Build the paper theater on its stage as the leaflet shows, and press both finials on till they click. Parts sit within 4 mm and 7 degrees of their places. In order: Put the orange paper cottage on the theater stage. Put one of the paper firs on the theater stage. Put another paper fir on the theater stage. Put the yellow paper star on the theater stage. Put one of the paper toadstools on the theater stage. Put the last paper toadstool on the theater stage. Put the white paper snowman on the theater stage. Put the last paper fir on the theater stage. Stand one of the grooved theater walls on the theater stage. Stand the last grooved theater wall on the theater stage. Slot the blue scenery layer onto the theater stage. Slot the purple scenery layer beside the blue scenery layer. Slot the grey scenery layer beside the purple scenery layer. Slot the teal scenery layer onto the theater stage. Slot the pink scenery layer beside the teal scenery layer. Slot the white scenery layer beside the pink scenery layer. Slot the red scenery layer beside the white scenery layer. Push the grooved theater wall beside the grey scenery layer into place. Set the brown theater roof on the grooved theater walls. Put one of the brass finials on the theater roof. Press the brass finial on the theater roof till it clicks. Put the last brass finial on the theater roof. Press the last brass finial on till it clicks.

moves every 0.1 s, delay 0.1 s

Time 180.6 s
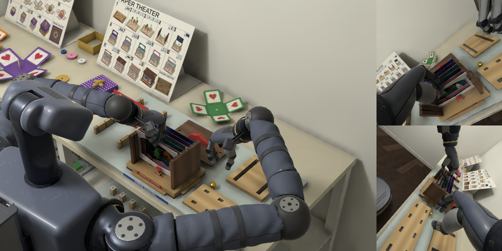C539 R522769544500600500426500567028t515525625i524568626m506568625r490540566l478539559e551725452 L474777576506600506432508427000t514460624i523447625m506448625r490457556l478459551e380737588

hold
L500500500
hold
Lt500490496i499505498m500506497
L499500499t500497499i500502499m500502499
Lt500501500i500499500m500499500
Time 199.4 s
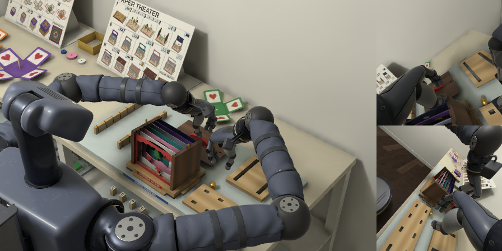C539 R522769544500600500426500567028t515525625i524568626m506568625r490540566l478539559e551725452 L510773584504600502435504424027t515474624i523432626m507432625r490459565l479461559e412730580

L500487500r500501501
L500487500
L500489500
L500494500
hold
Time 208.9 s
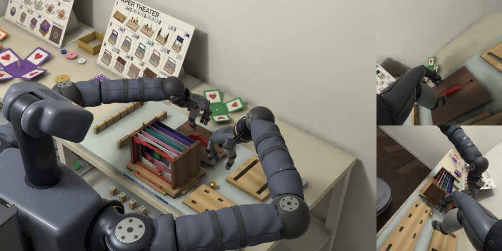C539 R522769545500600500425500566028t515525625i524568625m506568625r490540567l478539559e551725453 L507792613502600502434503425030t514476624i523431626m507431625r490460566l479461560e410740581

L499518503
L500508500
hold
L501500500
hold
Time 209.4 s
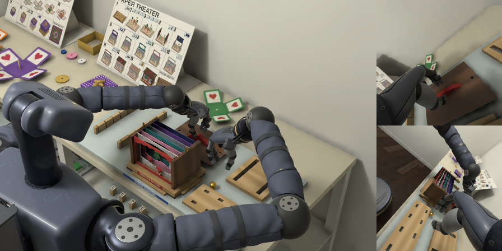C539 R522769544500600500425500566028t515525625i524568625m506568625r490540567l478539559e551725453 L507797614502600502434503425030t514476624i523431626m507431625r490460566l479461560e410743580

hold
hold
L500504500
L500509500
L500513500
L500514500
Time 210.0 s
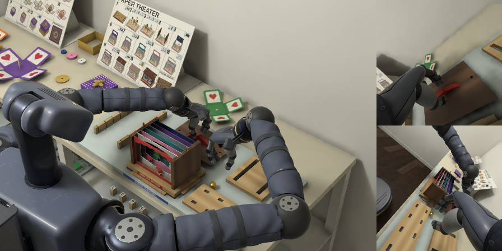C539 R522769544500600500425500566028t515525625i524568625m506568625r490540567l478539559e551725453 L507800614502600502434503425030t514476624i523431626m507431625r490460566l479461560e411745580

L499512500
L499508500
L500504500
hold
hold
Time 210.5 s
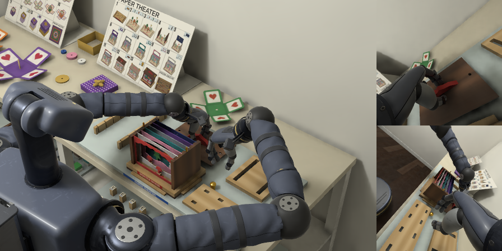C539 R522769544500600500425500566028t515525625i524568625m506568625r490540567l478539559e551725453 L507804614502600502434503425030t514476624i523431626m507431625r490460566l479461560e411747579

Lt501496500i500505500m500504500
Lt501495500i500506500m500505500
Li500506500m500505500
Lt500496500i500506500m500505500
Lt500497500i500506500m500505500
Lt500497501i500507500m500505500
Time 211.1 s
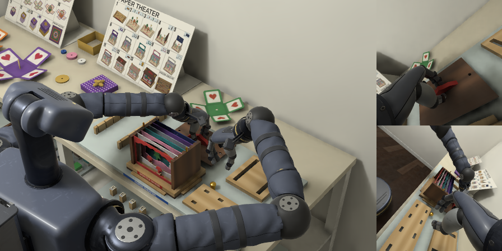C539 R522769544500600500425500566028t515525625i524568625m506568625r490540567l478539559e551725453 L507804614502600502434503425019t515471624i523438626m507436625r490460566l479461560e411747579

Lt500496500i500502499m500506500
Lt500495500m500506500
Lm500506500
Lt500496499i500503500m500502499
Lt501490497i499506499m499505497r500500498l500499498
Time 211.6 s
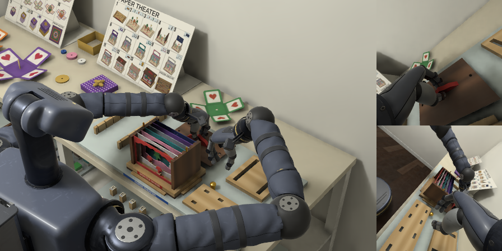C539 R522769544500600500425500566028t515525625i524568625m506568625r490540567l478539559e551725453 L507804614502600502434503425010t515467625i523442625m507443626r490460566l479461560e411747579

Lt501483494i499509497m499508495r500500497l501500497
Lt501482494r500500497l501499497
Lt501482494i499509497m499509496r500500497l501499497
Li498509497r500500497
Lr500500497l500500498
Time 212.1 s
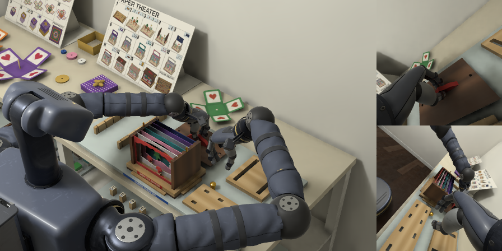C539 R522769544500600500425500566028t515525625i524568625m506568625r490540567l478539559e551725453 L507804614502600502434503425007t515466624i524444625m506444626r490460562l479460556e411747579

Lt502482494r500500497l500500498
L499498500
L499491500r500499497l500499498
L500481500
L500469499
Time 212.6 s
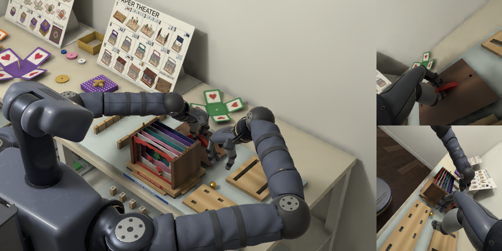C539 R522769545500600500425500566028t515525625i524568625m506568625r490540567l478539559e551725453 L507802614502600502434503425007t515466625i524444625m506444626r490459558l479460553e411745580

L498460498r499499499l500499499e497477505
L497454496
L495450495
L493450492r500499499l500500499
L490451488
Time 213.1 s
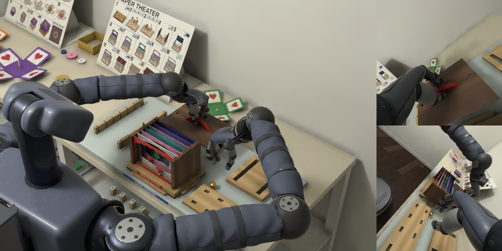C539 R522769544500600500425500566028t515525625i524568625m506568625r490540567l478539559e551725453 L506779613502600503435503424007t515466625i524444625m506444626r490458557l478458552e407733582

L486455483
L481459479e483477505
Re500502501 L476468473e477481506
L471478467e474487506
L468489464499501501500e472494506
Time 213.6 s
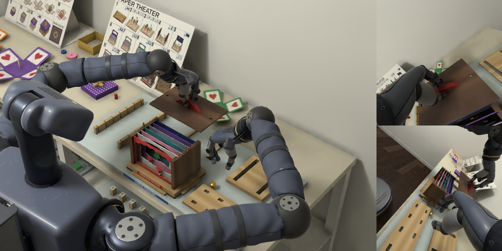C539 R522769544500600500425500566028t515525625i524568625m506568625r490540567l478539559e551725453 L497758603502600503434504425007t515466625i524444625m506444626r490458556l478458551e400724584

L468495463e474498505
L470502466e477501504
L475509471e481502503
L484516481
L493521491
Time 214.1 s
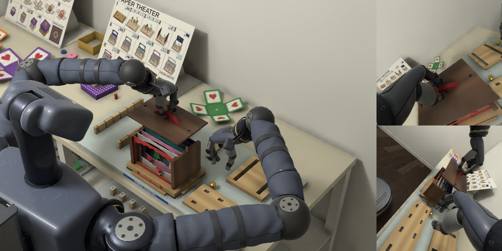C539 R522769544500600500425500566028t515525625i524568625m506568625r490540567l478539559e551725453 L480758583502600503434504425007t515466625i524444625m506444626r490458556l478458551e386723587

L498520497
L500515499
L500508500
L500503500
L500501500
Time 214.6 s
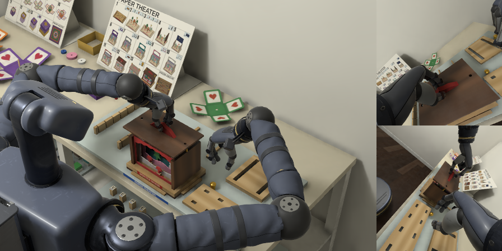C539 R522769544500600500425500566028t515525625i524568625m506568625r490540567l478539559e551725453 L479766582502600502434503425007t515466625i524444625m506444626r490458556l478458551e385727587

hold
hold
hold
L500500500
L502502501
L503504501500501500500
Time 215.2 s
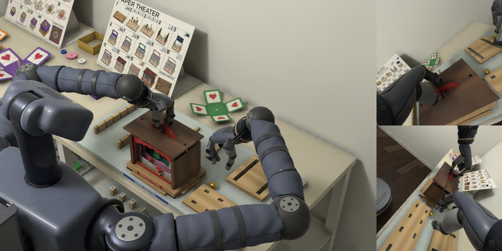C539 R522769544500600500425500566028t515525625i524568625m506568625r490540567l478539559e551725453 L480766582502600502434503425007t515466625i524444625m506444626r490458556l478458551e385727587

L502505500
L500505500
L499505500
L499505500500500499500
L500505499
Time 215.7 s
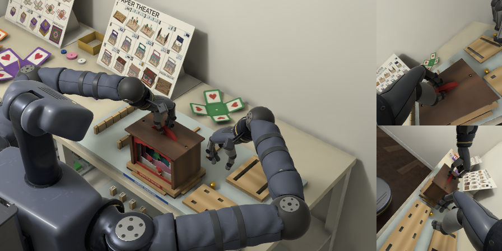C539 R522769544500600500425500566028t515525625i524568625m506568625r490540567l478539559e551725453 L480769583502600502433503426007t515466625i524444625m506444626r490458556l478458551e385729587

L500505499500500499500
R500500500 L500505500500500499500
L499505500500500499500
L499504500
hold
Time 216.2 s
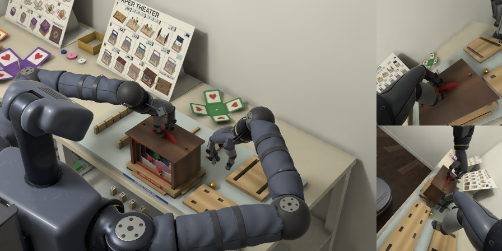C539 R522769544500600500425500566028t515525625i524568625m506568625r490540567l478539559e551725453 L480772582504600502433504426007t515466625i524444625m506444626r490458556l478458551e384731587

hold
Lt501484495m500508497r500499500
L500502500t500493498i499504499m500503499
Lt500501500i500499500m500499500r500501500
Lt500502500i500498500m500498500r500501500
Lt500503500i500497500m500497500
Lt500503500i500496500m500496500
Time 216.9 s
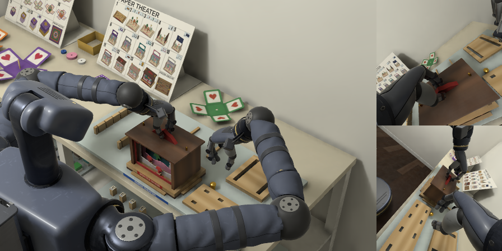C539 R522769544500600500425500566028t515525625i524568625m506568625r490540567l478539559e551725453 L480773582504600502433504426012t515469625i524442626m506442626r490458556l478458551e384731587

Lt500508500i500490500m500490500r500501502l500501501
Lt500506500r500501506l501502505
Lr500501506l501501504
Ll501502504
Lt500499500r500500502l500501504
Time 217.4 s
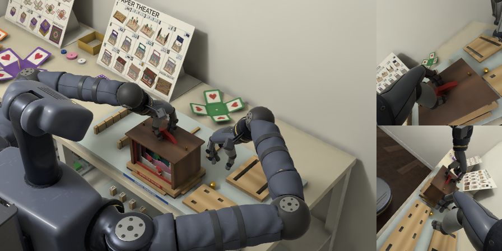C539 R522769544500600500425500566028t515525625i524568625m506568625r490540567l478539559e551725453 L480773582504600502433504426028t515475625i524432626m506432626r490459562l479460555e384731587

R499503504500501500500 L499494500r500500502
R498509509500503500500 L499486500r500500502l500499503
R496520517501505501500 L499479501500501500500r500500502l501500502e498488500
R495531525502507501500 L497475503500503500500r500500502e494485500
R494539528502508501500 L493477507500507500500
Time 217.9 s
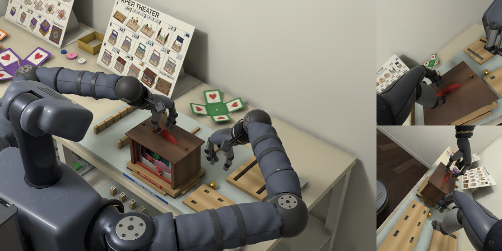C539 R520777552499600501430498572028t515525625i524568625m506568625r490540567l478539559e551729458 L480765583504600502432504427027t515474625i524432626m506432626r490459565l479461560e383727587

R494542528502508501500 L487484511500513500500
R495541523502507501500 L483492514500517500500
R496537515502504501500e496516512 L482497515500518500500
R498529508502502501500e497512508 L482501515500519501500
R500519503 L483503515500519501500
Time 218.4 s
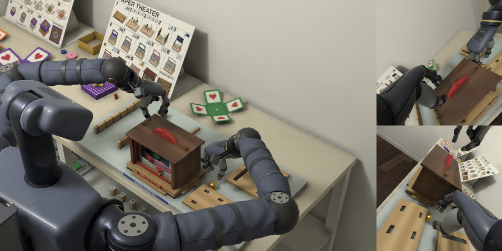C539 R518798562497600504438495578028t515525625i524568625m506568625r490540567l478539559e548738466 L471760590503600501413503451027t515474625i524432626m506432626r490459566l479461560e369728587

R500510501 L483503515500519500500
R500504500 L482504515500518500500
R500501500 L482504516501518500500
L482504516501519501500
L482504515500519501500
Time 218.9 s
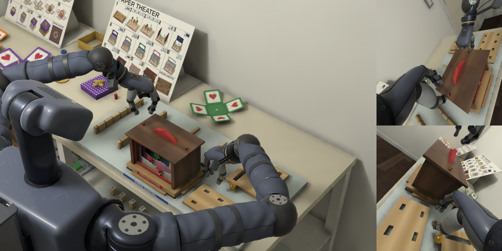C539 R518800563497600505438494578028t515525625i524568625m506568625r490540567l478539559e548739466 L462762599503600501401503484027t515474625i524432626m506432626r490459566l479461560e359731586

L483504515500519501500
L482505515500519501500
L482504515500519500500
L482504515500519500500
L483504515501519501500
